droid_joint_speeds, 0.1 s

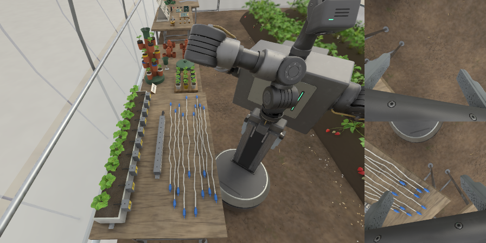R joints 122 -3 -87 122 -72 27 -139, 312 22 339, 0 0 -100, 0 100 0, 110. L joints -22 127 16 116 -65 26 135, 405 485 320, 0 0 -100, 0 100 0, 110. Torso joints 779. Base. Camera 785 43 884, -50 -44 -75, -62 78 -4

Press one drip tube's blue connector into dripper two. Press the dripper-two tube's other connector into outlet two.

[0.04, -0.03, 0.07, 0.09, 0.01, 0.01, 0.14, 0.00, 0.13, -0.05, -0.02, 0.11, -0.04, -0.02, 0.04, 0.00, 0.000, 0.001, 0.000, -0.35]
